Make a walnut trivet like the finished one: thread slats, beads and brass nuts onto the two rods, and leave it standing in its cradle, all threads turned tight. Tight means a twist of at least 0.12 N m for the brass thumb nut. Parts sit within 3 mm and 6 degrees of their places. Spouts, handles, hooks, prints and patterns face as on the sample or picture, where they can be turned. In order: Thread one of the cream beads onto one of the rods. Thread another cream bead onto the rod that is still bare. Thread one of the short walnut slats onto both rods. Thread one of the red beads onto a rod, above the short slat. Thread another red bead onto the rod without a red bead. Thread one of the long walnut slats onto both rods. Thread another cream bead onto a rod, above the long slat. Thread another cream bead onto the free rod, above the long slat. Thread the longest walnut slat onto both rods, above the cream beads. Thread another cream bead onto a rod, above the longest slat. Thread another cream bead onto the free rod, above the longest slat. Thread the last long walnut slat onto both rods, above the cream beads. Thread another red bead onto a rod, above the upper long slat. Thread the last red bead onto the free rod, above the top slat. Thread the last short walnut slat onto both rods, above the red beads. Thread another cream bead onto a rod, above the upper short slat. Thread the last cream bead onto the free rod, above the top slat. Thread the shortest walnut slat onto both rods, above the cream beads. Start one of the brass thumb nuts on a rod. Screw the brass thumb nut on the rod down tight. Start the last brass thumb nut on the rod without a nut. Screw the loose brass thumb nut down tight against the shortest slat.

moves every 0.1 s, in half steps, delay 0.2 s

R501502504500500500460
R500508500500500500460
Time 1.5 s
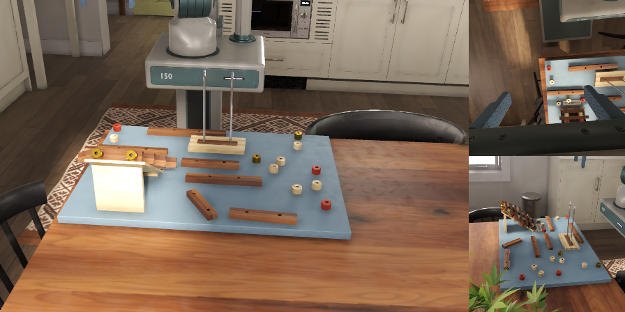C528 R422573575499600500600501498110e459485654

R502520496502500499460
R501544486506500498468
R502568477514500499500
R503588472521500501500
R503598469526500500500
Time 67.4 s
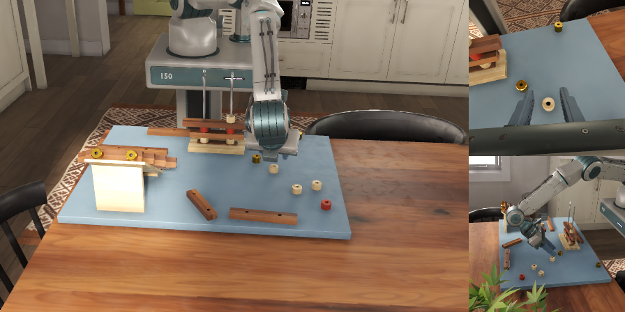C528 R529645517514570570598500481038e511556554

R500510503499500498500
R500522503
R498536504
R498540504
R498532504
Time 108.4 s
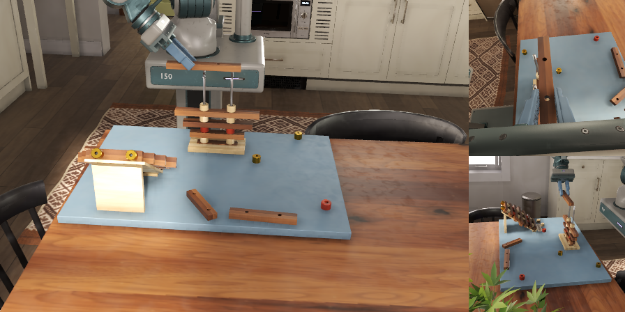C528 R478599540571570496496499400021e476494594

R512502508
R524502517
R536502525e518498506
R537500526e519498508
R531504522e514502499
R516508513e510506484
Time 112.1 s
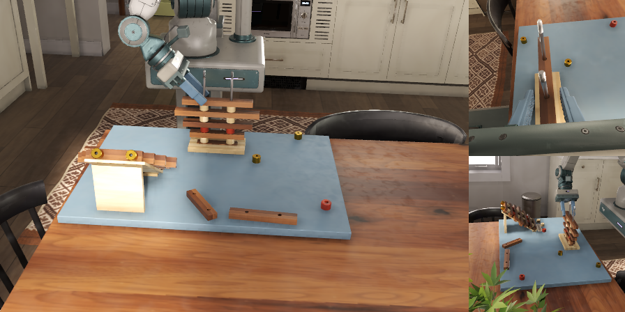C528 R484622545571571496496499400038e479504578

R477452462
R507474442
R534494431500498500500
R557516425
R570528425500498500500
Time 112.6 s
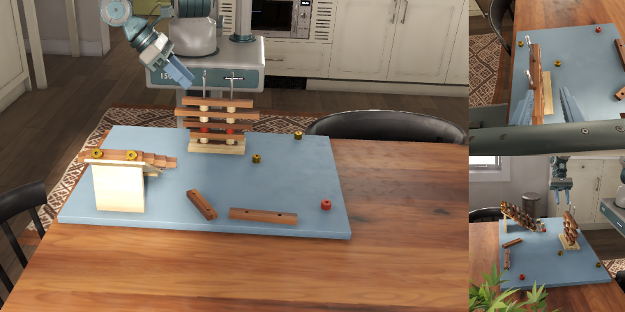C528 R477610537571571496496499400038e477500583

R577536430500496500500
R579540433e543558445
R580544437497496500500e544562446
R583546440
R584546442500496500500
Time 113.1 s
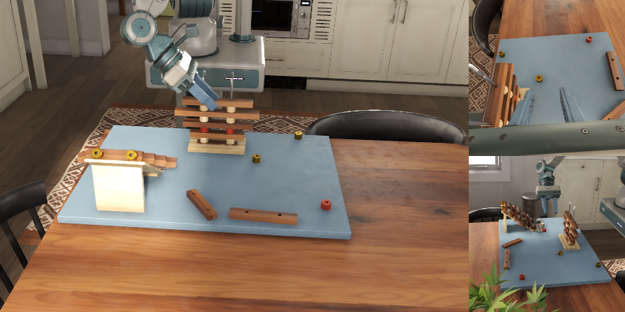C528 R495616518571571499499500400038e485509573

R584546442500496500500
R584548444500496500500
R584546444497496500500
R585544446497494500500e537580457
R587544445497494500500e537586460
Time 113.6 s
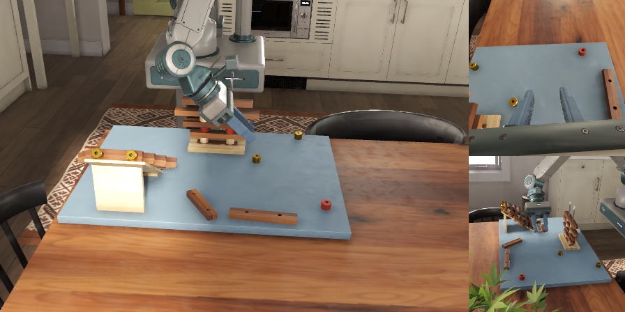C528 R516628503571571502503500400038e495522564

R588542446500494500500e532590461
R586540448500494500500e528596462
R583536447500494500500
R582534451497492500500
R571526457497492500500
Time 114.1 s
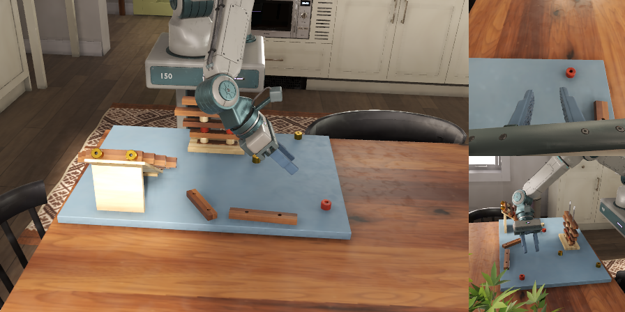C528 R539638489571571506509500400038e504539557

R556518467
R535512479500498500500
R520510489500498500500
R507506496
hold
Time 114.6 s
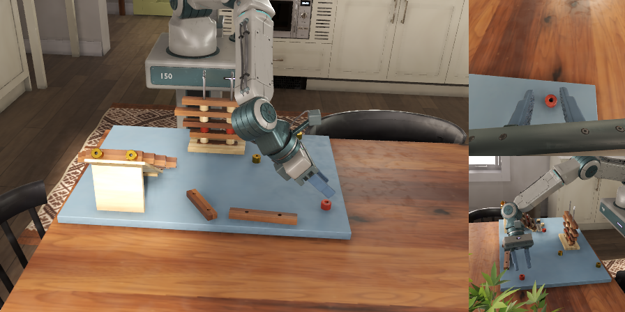C528 R555644479570571510515499401038e508556552

R500498503
hold
hold
hold
hold
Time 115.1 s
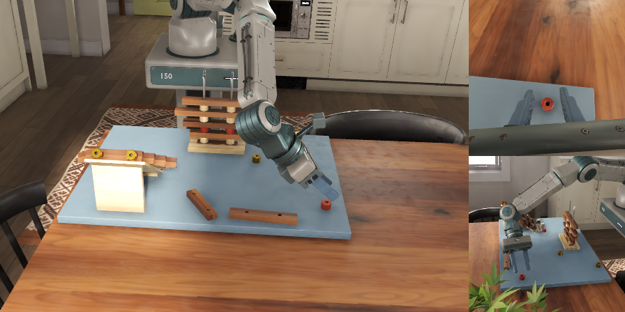C528 R557645478570571511516499401038e508558551

R498500504
hold
hold
R498500504
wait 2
R498510504
R498522504
R498534504
R499538506499500498500
R499532506
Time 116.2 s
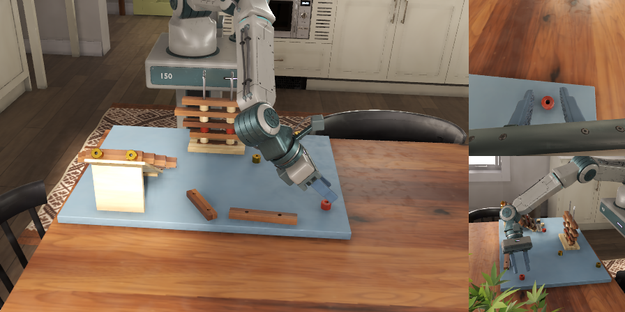C528 R556647479570571511516499401038e507559551

R498522504
R498510504
hold
R500500503
R500500503500500500462
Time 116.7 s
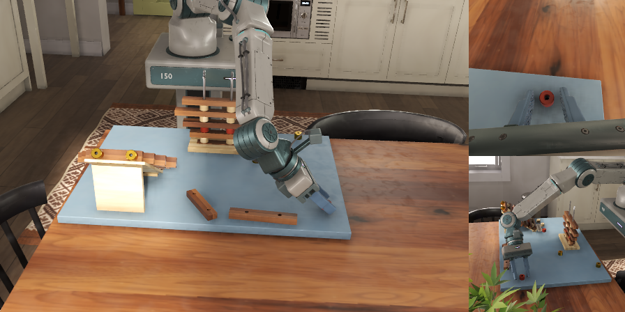C528 R556654479571570510516499401038e507564550

hold
hold
hold
R498498504
R495488509500498500500
R487478519500492500500
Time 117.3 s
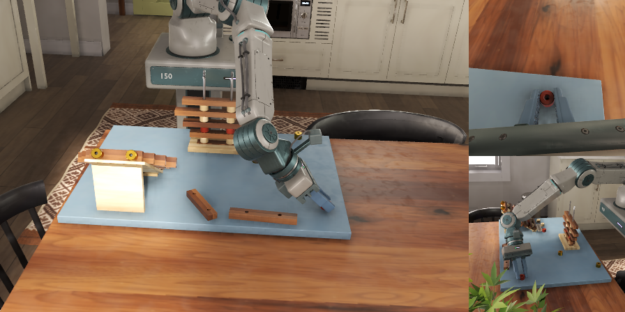C528 R556654479571570511516499401020e507564550

R476464537498482501500e497488500
R462456554498472501500e497478503
R455446568500464500500
R449444573500462500500
R447438574500460500500
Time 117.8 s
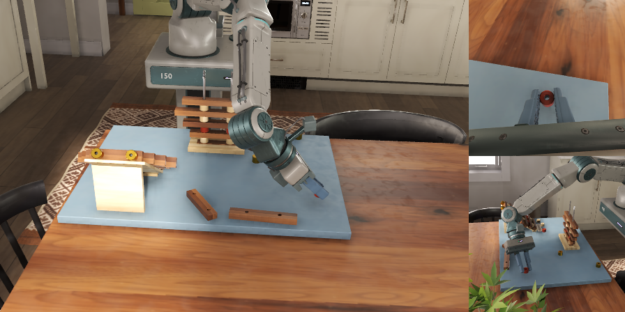C528 R552647485569570518526498404020e507557552

R448434576501460502500
R447432574501460502500
R443430572501460502500
R439428571500458500500e491464515
R436426570500458500500e493464516
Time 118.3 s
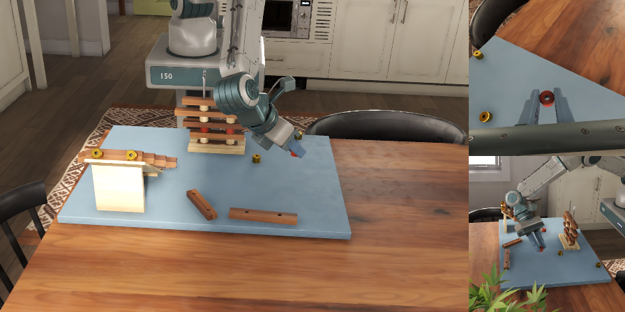C528 R539632502559571539556498417020e506541557

R436426570501460502500e491464518
R430428570501460502500e487464519
R426432568500460500500e487466519
R425438566500460500500e484466518
R425446566501460502500e487470519
